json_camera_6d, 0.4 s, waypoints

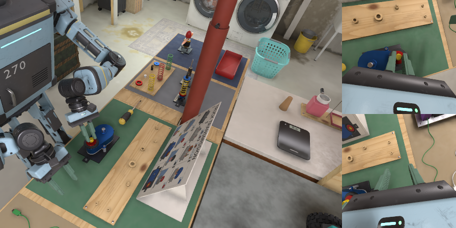R -345 232 769, 31 81 50, -44 59 -68, 50. L -321 93 925, 21 91 35, -75 38 -54, 17. Base. Camera 884, 16 -68 -71
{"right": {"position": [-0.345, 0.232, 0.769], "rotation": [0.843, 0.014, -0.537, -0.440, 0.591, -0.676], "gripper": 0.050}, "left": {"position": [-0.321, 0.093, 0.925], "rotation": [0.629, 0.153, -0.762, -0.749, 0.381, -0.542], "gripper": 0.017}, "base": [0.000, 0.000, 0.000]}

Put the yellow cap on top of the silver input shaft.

{"right": {"position": [-0.345, 0.232, 0.769], "rotation": [0.843, 0.014, -0.537, -0.440, 0.591, -0.676], "gripper": 0.050}, "left": {"position": [-0.322, 0.098, 0.930], "rotation": [0.629, 0.156, -0.761, -0.749, 0.382, -0.541], "gripper": 0.008}, "base": [0.000, 0.000, -0.001]}
